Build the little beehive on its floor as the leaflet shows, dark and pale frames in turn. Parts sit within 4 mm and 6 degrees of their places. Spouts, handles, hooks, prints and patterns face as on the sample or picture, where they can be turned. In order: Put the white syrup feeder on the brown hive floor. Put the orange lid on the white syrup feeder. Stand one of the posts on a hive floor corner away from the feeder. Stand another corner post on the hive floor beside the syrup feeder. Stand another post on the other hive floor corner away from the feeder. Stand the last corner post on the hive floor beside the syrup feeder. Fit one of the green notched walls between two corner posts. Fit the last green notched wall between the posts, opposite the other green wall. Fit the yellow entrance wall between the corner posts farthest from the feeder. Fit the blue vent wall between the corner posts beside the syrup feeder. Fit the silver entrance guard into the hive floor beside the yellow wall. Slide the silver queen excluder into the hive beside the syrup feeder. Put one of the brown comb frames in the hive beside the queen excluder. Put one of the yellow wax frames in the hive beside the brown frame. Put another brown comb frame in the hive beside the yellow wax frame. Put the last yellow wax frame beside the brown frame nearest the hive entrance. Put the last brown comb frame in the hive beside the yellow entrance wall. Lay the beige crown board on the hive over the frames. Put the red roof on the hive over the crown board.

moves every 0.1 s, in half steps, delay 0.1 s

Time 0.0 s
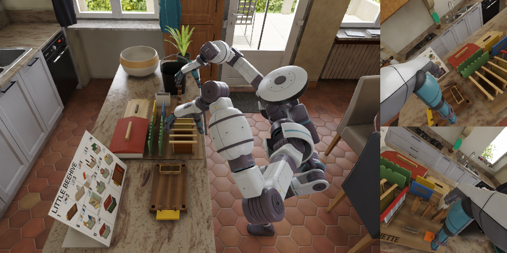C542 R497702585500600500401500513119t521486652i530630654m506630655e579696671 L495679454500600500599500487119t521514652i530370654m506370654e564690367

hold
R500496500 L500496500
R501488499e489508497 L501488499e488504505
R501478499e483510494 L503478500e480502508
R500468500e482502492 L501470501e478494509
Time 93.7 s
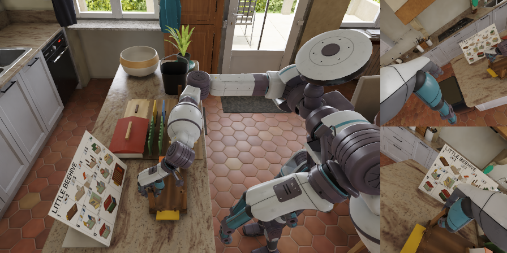C542 R459719398495600500400495498006t522540653i524577655m509556579e509659512 L536620314500600500599500513119t521514652i530370654m506370654e633649294

hold
R500512500t503527491i505473490m500500501
R501518501t504537485i507464483
R501522501i507463483
R500524503m500500499
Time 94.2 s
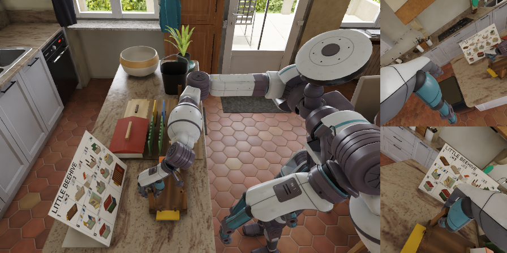C542 R459720398495600500400495498005t521541653i524577655m509556579e509659512 L536620314500600500599500513119t521514652i530370654m506370654e633649294

R499528501t506537484
R499532501
R499534501
R499532501
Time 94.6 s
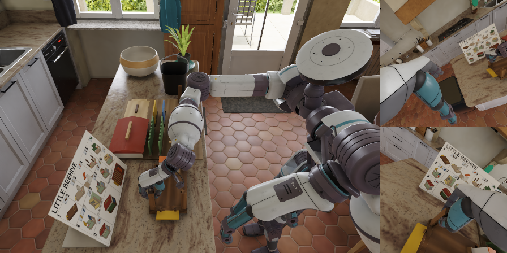C542 R459722398495600499400495499005t521541652i524577654m509556579e509661512 L536620314500600500599500513119t521514652i530370654m506370654e633649294

R501536501
R501540501
R501538501
R501532501
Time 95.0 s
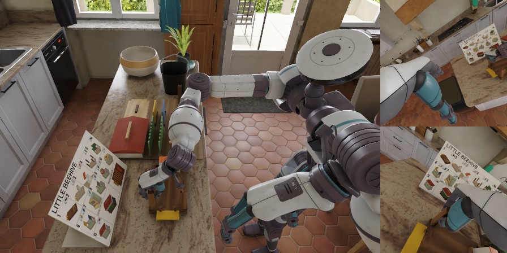C542 R459723398495600499400495499005t521541652i524577654m509556578e509662513 L537620314500600500599500513119t521514652i530370654m506370654e633649294

R500528500
R500520500e499502501
R500514500e499498501
R500508500500498497500e500498500
hold
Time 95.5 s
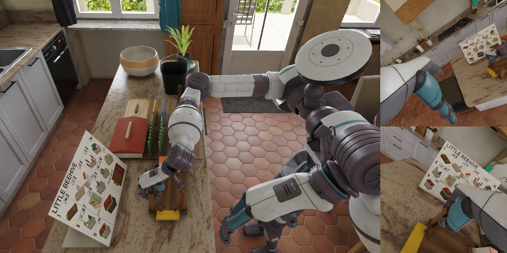C542 R459723398495600500400495498005t521541652i524577654m509556578e509661513 L536620314500600500599500513119t521514652i530370654m506370654e633650294

R500508500
hold
hold
R500506500t504528490i505471489
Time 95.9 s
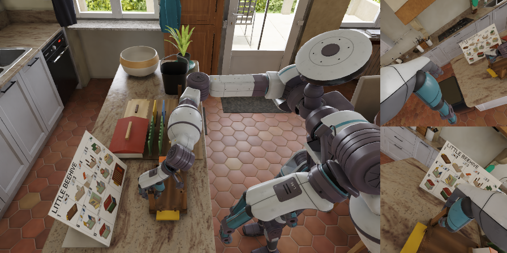C542 R459723398496600499400496498005t521541653i523577655m509556578e509661513 L536620314500600500599500513119t521514652i530370654m506370654e633650294

Rt501510497i501490497
Rt500499500i500501500
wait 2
R500504500t501500500i500500499
Rt501498500i500502500
R500502500t500492500i499506500m500498504
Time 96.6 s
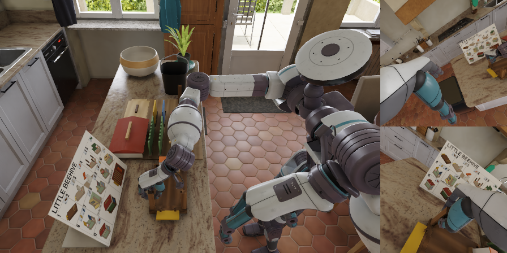C542 R459723398496600499400496498009t521538653i523580655m509556578e509661513 L536619314500600500599500513119t521514652i530370654m506370654e633649294

R500496500t501489500i499509500m500499507
R500490500t500493500i499505500m500499513
R499482501i500501500m500500512
R500476500m500500504
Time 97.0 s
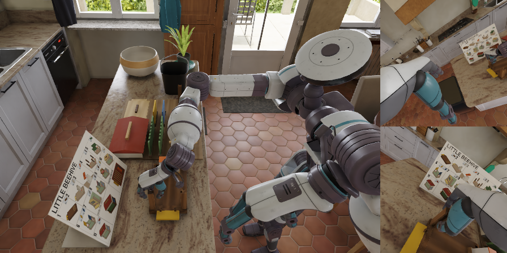C542 R459722398496600499400496498021t521529653i522588655m509554589e509661513 L536620314500600500599500513119t521514652i530370654m506370654e633650294

R500470500t500501500m500501502
R500464500
R500456503e500472503
R501454513
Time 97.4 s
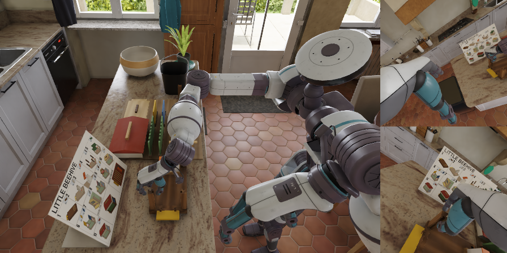C542 R459715398496600499400496498020t521530653i523587655m509555592e509658513 L536620314500600500599500513119t521514652i530370654m506370654e633649294

R503460535501502501500
R507474561500504500500
R511484588501508499500e504488578
R513490608500514497500i500499500e508488591
